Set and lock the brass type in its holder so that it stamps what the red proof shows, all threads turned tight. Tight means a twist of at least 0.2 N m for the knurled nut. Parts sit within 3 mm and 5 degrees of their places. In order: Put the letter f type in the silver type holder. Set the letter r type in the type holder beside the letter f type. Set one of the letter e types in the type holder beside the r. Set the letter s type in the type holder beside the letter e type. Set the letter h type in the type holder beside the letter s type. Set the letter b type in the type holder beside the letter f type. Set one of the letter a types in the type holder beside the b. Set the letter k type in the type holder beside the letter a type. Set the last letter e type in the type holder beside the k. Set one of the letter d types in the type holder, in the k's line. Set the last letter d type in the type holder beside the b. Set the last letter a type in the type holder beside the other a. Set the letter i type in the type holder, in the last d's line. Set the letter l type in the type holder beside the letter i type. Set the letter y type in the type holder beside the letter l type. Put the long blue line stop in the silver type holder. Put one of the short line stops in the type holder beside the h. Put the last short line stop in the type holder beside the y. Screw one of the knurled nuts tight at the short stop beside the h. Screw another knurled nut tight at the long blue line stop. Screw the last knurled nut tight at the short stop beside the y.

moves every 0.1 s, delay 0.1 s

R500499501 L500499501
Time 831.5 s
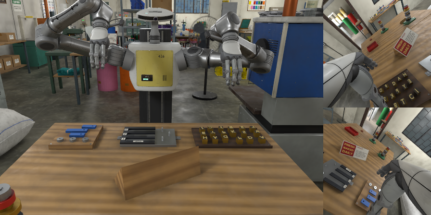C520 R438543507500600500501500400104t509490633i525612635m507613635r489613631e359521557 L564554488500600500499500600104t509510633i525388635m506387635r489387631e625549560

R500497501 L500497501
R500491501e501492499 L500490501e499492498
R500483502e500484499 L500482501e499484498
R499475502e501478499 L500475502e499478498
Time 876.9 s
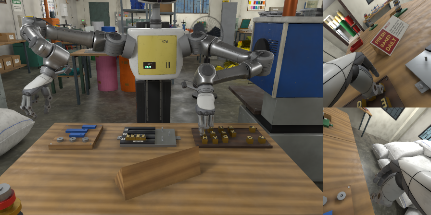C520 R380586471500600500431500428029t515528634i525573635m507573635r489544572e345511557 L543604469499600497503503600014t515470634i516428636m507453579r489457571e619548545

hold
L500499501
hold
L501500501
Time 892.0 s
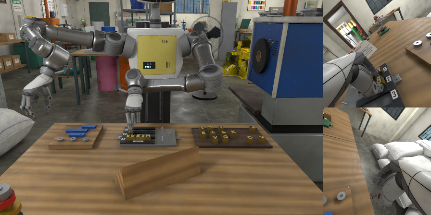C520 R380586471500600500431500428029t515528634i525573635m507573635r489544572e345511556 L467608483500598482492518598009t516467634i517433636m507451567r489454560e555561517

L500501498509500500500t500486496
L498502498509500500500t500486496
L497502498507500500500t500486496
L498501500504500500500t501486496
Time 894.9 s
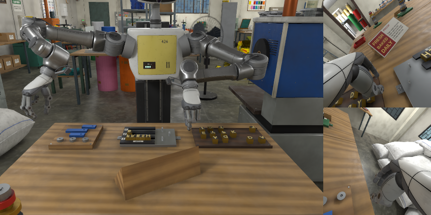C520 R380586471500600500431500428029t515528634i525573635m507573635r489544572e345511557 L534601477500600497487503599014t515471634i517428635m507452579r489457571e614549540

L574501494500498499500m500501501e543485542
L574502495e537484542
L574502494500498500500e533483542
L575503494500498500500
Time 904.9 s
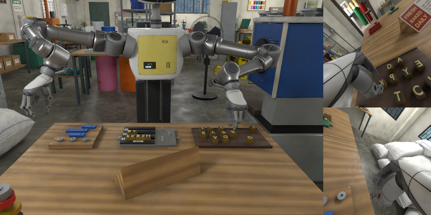C520 R380586471500600500431500428029t515528634i525573635m507573635r489544572e345511557 L575604485501600498479502598013t515470634i517428636m507453580r489457571e637543570

L500499501500500500500
hold
L501500501
L502506500500501500500
L503512499500502501500
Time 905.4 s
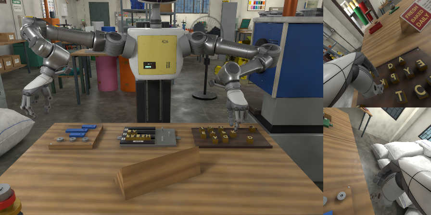C520 R380586471500600500431500428029t515528634i525573635m507573635r489544572e345511556 L576605485501600498480502598013t515470634i517428636m507453580r489457571e637543570

L502514499
L501513500
L500509501
L500505501
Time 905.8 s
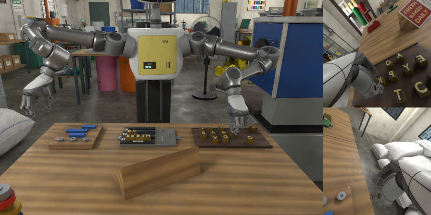C520 R380586471500600500431500428029t515528634i525573635m507573635r489544572e345511556 L576610484500600498481502598013t515470634i517428636m507453580r489457571e636547571

hold
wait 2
Lt500498501i499504500
Lt501496501i500506500
Li500506500
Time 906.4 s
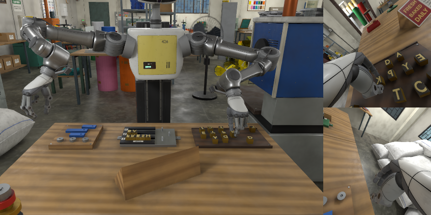C520 R380586471500600500431500428029t515528634i525573635m507573635r489544572e345511556 L576611484500600498481502598011t515469634i516430636m507453580r489457571e636547571

Lt500497499i500504499
Lt501492497i501509497m500500499r500500499
L501499501t501486496i502514496m500500496r500500497
L501495501t501484495i502514495r500500497
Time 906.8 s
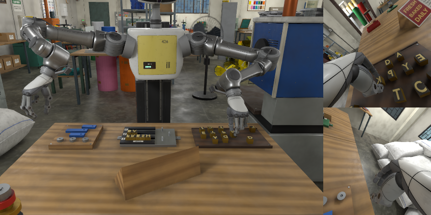C520 R380586471500600500431500428029t515528634i525573635m507573635r489544572e345511556 L576611484500600498481502598009t515468634i516433636m507453578r489457570e636547571

L500489501t501484495i502515495m500500497r500500497
L498480501t501484495m500500497r500500497
L495474501t501485496m500500497r500500497
L488480501t501485496m500500497r500499497
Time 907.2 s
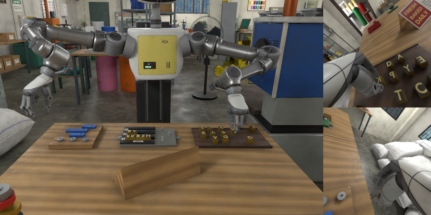C520 R380586471500600500431500428029t515528634i525573635m507573635r489544572e345511557 L575604484500600498481502598009t516468634i516433635m507453574r489457566e637543570

L479490500499501500500t501485496m500500497r500499497
L459495499498502500500t501484496m500500497r500499497e484510472
L441494499497502500500t501484496m500500497r500499497e473517459
L431494499497503499500t501484496m500500497e463521451
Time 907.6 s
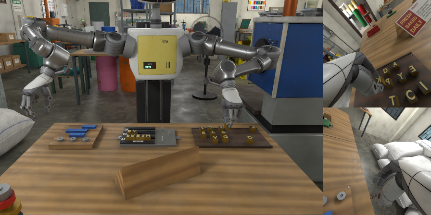C520 R380586471500600500431500428029t515528634i525573635m507573635r489544572e345511556 L562601483500600496483504598009t516468634i516433635m507452571r489455562e630547559

L430495500497503499500t501485495m500499497r500499499e458520451
L430496501497503500500t501485495r500498499e453518453
L431498502498503501500t501485495e450517457
L431499502497503500500t501485496e446516460
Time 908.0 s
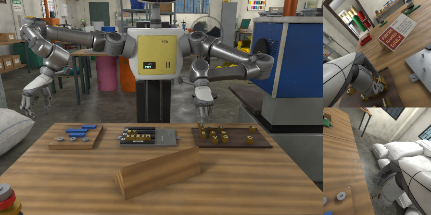C520 R380586471500600500431500428029t515528634i525573635m507573635r489544572e345511556 L533599482500600492487508599009t516468634i516433635m507452568r489453560e611555539

L432500502497503500500t501485496e442515464
L432502502497503500500t501485496e439512468
L432503503497503501500t501484496e437510473
L433504504497502501500t501484496e438510479
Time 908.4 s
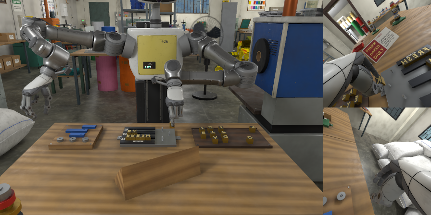C520 R380586471500600500431500428029t515528634i525573635m507573635r489544572e345511556 L499601482500599487491513599009t516468634i516433635m507451568r489453560e586560525

L438504504497502501500t501484496e440508484
L454503503t501485496
L473502502498502501500t501485495
L489500501t501485495
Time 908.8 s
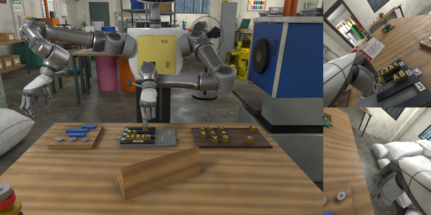C520 R380586471500600500431500428029t515528634i525573635m507573635r489544572e345511556 L479602483500599485493515599009t516468634i516433635m507451568r489453560e566563520

Lt501485495
Lt501485496
L501499501500500500500t501485496
L501500501t501485496
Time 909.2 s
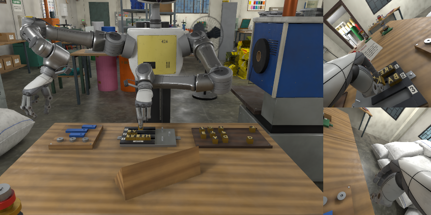C520 R380586471500600500431500428029t515528634i525573635m507573635r489544572e345511556 L478602483499599484494516599009t516468634i516433635m507451568r489453560e566563520

L501507500t501484496
L501514500499500500500t501484496
L501513500t501484496
L500507501t501485496
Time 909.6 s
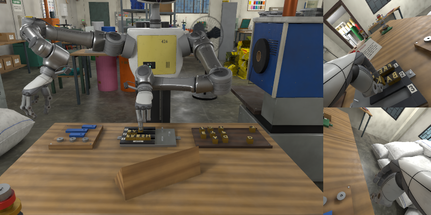C520 R380586471500600500431500428029t515528634i525573635m507573635r489544572e345511556 L478607482500599484494516598009t516468634i516433635m507451568r489453560e566566521

L500503503t501485495
L500502504t501485495
L500501501504500500500t501485495
L500501499508500500500t501485496e499495498
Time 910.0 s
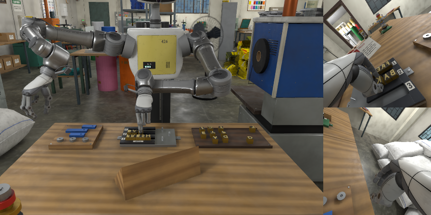C520 R380586471500600500431500428029t515528634i525573635m507573635r489544572e345511556 L478609483500599484494516598009t516467634i516432636m507451568r489453560e565567521

L499501498509500501500t501485496
L498502497509500501500t501485496
L498501499t501485496
L498501500t501485496
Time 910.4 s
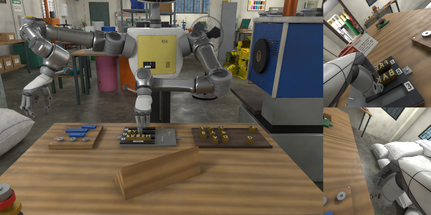C520 R380586471500600500431500428029t515528634i525573635m507573635r489544572e345511556 L477610482499600497494503600009t516467634i516433636m507452568r489453560e564565520

L499500501500500500500t501485496
Lt501485496
Lt501485496
Lt501485496
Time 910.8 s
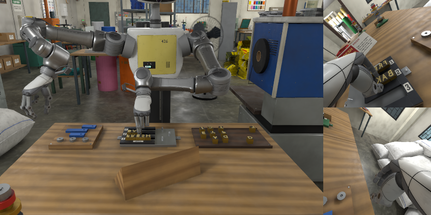C520 R380586471500600500431500428029t515528634i525573635m507573635r489544572e345511556 L476610482499600498494502600009t516467634i516433636m507452568r489453560e564565520

Lt501489497i502512497
Lt500496499i501504499
Lt500501500i500499500
hold
Lt500501500
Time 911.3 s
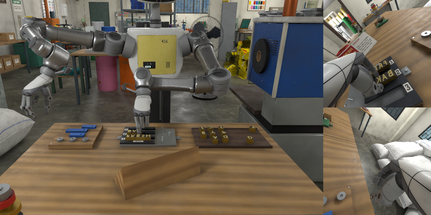C520 R380586471500600500431500428029t515528634i525573635m507573635r489544572e345511556 L476610482499600497494502600011t516468634i516430636m507452568r489453560e564565520

L501498501t500502500i500500499
L501494501t500503500i500498499
L502485501t500503500
L505479501t500501500i500498500m500500501r500501501
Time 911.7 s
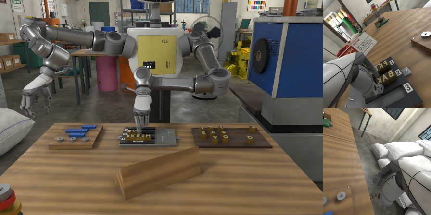C520 R380586471500600500431500428029t515528634i525573635m507573635r489544572e345511556 L476607482499600497494503600014t515471634i516429635m507452568r489453560e564564520

L512484501m500501506r500502505
L522492500r500503507e519493501
L542494499r500503507e538492506
L559493499500500499500m500502505r500501506e554491512
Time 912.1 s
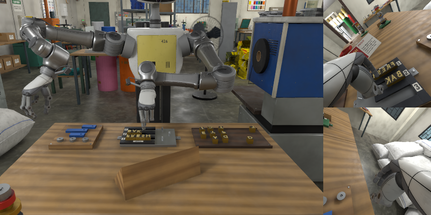C520 R380586471501600500431500428029t515528634i525573635m507573635r489544572e345511556 L486602482499600497494503600015t515471634i517428635m507453573r489456567e574561521

L568494499
L570496499m500501504
L569499499r500500501e560492530
L568503499501500499500m500499502e557488533
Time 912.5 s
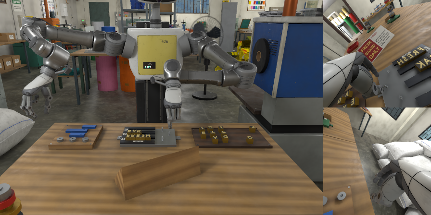C520 R380586471500600500431500428029t515528634i525573635m507573635r489544572e345511557 L519601481500600497494503600014t515471634i517428635m507455578r489456571e600558532

L567506499
L563506499
L547505499m499499502
L529503500
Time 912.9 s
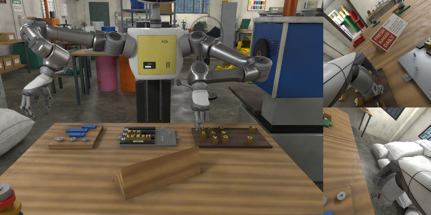C520 R380586471500600500431500428029t515528634i525573635m507573635r489544572e345511557 L540604481500600498494502600014t515471634i517428635m507454579r489456571e619555547

L514501500m500499501
hold
hold
hold
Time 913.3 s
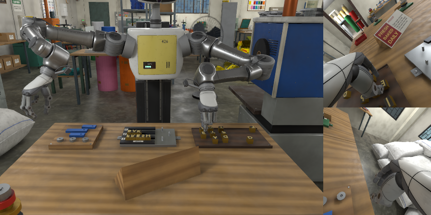C520 R380586471500600500431500428029t515528634i525573635m507573635r489544572e345511557 L544604480500600498494502600015t515471634i517428635m507453580r489456571e622554549

L501506502
L501512502500499500500
L501515502e497507500
L500513501
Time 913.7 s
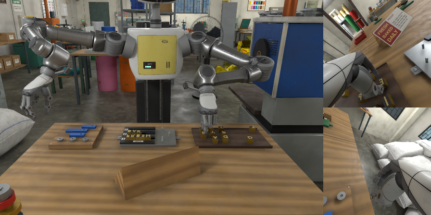C520 R380586471500600500431500428029t515528634i525573635m507573635r489544572e345511556 L544609481501600498493502600015t515471634i517428635m507453580r489456571e621556550

L500508501
L501504501
hold
L501500501
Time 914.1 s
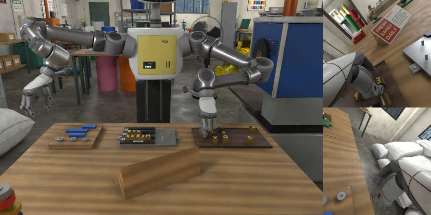C520 R380586471500600500431500428029t515528634i525573635m507573635r489544572e345511556 L544611481500600498493502600015t515471634i517428635m507453580r489456571e621558550

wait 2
Lt501497500i500502500
Lt501496500i500504500
Lt501496500
Lt501496500i500504500
Lt500498499i500503499
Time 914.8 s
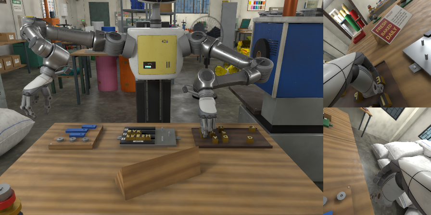C520 R380586471500600500431500428029t515528634i525573635m507573635r489544572e345511556 L544611481500600498493502600010t515468634i517430635m507453580r489456571e621558550

Lt500493498i501508498m500500497r500500498
L501495501t501488496i502512496r500500497
L500489501t501487496i502512496m500500496r500500497
L499480501t501486496i502513496m500500497r500500497
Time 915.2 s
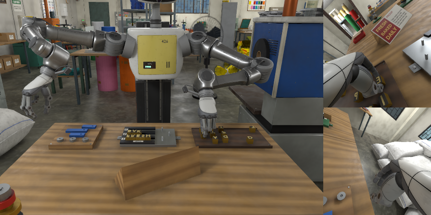C520 R380586471500600500431500428029t515528634i525573635m507573635r489544572e345511556 L544610481500600498493502600009t516467634i517432635m507453578r489456569e621557550

L496474501t501487497m500500497r500500497
L490480502499500500500t501487497m500500497r500500497
L482489502498500500500t501487496m500500497r500499497
L465493502497500500500t501487496m500500497r500499497e475505476
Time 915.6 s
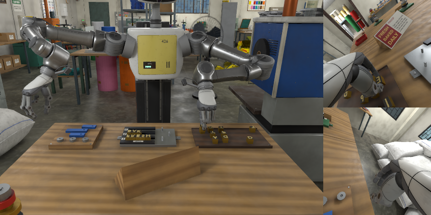C520 R380586471500600500431500428029t515528634i525573635m507573635r489544572e345511556 L540602481500600497493503600008t516467634i517432635m507453574r489456565e619554546

L448493504497500500500t501487496m500500497r500499497e460509466
L439494505496500500500t501487496m500500497e452512464
L438496505496500500500t501487496m500500497r500499498e448513467
L439499505496501500500t501487496m500499498e445512470
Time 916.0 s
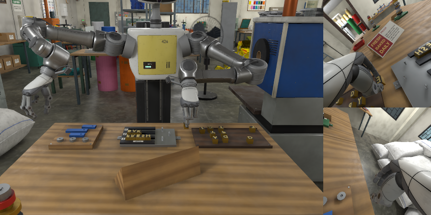C520 R380586471500600500431500428029t515528634i525573635m507573635r489544572e345511556 L515600482501600491493509599008t516467634i517432635m507452569r489455561e600559532

L440502505496501500500t501487496r500498499e444513475
L441504505496500500500t501487496e443511479
L445505504496500500500t501487496e446509484
L459505504t501487496e460507490
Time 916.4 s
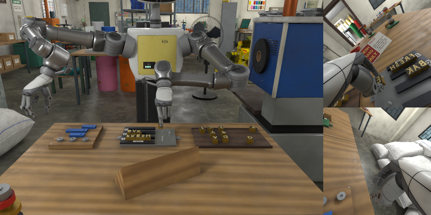C520 R380586471500600500431500428029t515528634i525573635m507573635r489544572e345511556 L493601482501599487493513599009t516467634i517432635m507452568r489453560e576563522

L475503503498500501500t501487496e475504495
L490500502t501487496
Lt501487496
L501499501t501487496
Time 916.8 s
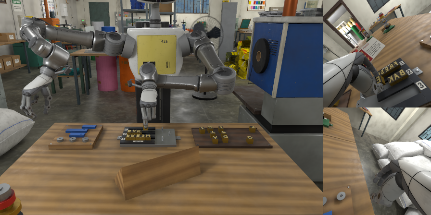C520 R380586471500600500431500428029t515528634i525573635m507573635r489544572e345511556 L483602483501599484493516599009t516467634i517432635m507452568r489453560e570564521

Lt501487496
Lt501487496
Lt501487496
L501503501499501500500t501487496
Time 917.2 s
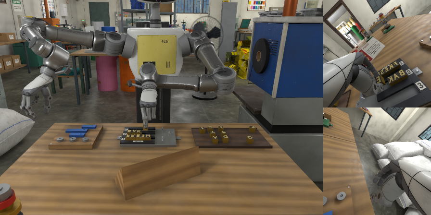C520 R380586471500600500431500428029t515528634i525573635m507573635r489544572e345511556 L483603483501599484493516599009t516467634i517432635m507452568r489453560e570564521

L501511501499501501500t501487496
L500514501499501502500t501487496
L500511501t501487496
L500505502t501487496
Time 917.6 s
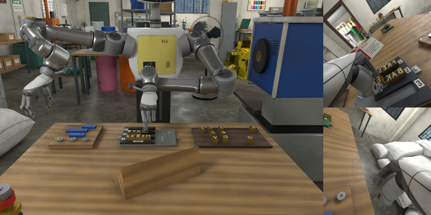C520 R380586471500600500431500428029t515528634i525573635m507573635r489544572e345511556 L483608483499599483494517598009t516467634i517432635m507452568r489453560e571567522

L500501503t501487496
L500501503502500500500t501487496
L501501500505500500500t501487496
L500501498508500500500t501488497
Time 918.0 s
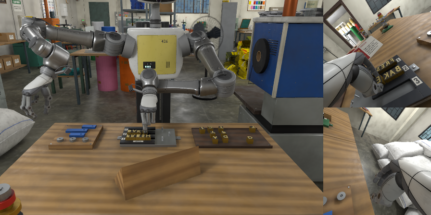C520 R380586471500600500431500428029t515528634i525573635m507573635r489544572e345511556 L482609483499599487494513599009t516466633i517431635m507452568r489453560e570568523

L498502497510500500500t501488497
L497502498508500500500t501488497
L498500500t501487496
L499500501t501487496
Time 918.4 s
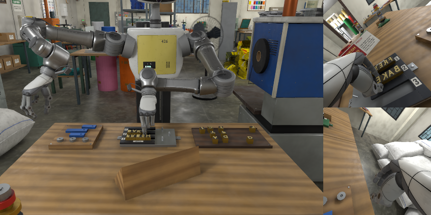C520 R380586471500600500431500428029t515528634i525573635m507573635r489544572e345511556 L481610482499600497494503600009t516466634i517431635m507452568r489453560e569567522

Lt501488496
Lt501488496
Lt501488497
Lt501488497
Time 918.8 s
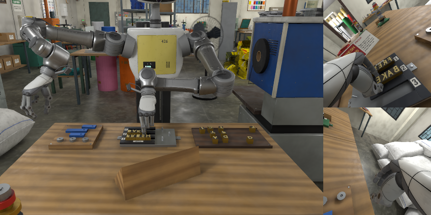C520 R380586471500600500431500428029t515528634i525573635m507573635r489544572e345511556 L481610482499600497494503600009t516466633i517431635m507452568r489453560e569567522

Lt500494498i500507498
L500500501t500500499i500501500
Lt500501500i500499500
hold
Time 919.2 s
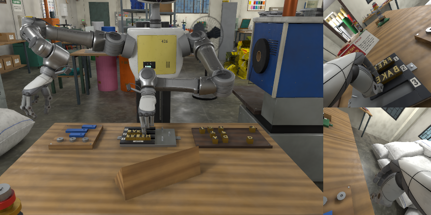C520 R380586471500600500431500428029t515528634i525573635m507573635r489544572e345511556 L481610482499600497494503600010t516467633i516430635m507452568r489453560e569567522

L501498501
L501495501t500501500
L502489501e499491496
L503482501
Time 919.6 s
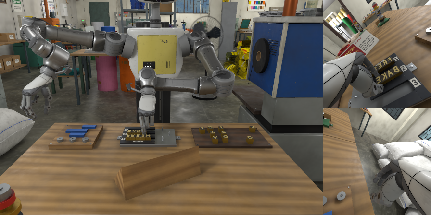C520 R380586471500600500431500428029t515528634i525573635m507573635r489544572e345511556 L481608482499600497494503600012t515469633i517430635m507452568r489453560e569566521

L509482500m500500501
L517488499t500501500i500499500m500501506r500502505
L535493496t500502501m500500505
L558495494m500500504r500501506e551492514
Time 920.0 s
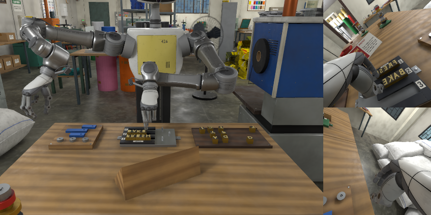C520 R380586471500600500431500428029t515528634i525573635m507573635r489544572e345511556 L486603482499600497494503600012t515469633i517429635m507452572r489454563e576563522

L573495493i500499500m499500502r500501506e565489522
L578495492m499500502e567488529
L577496492m500500502r500501503e563487534
L576497492m500500502r500501502e558485538
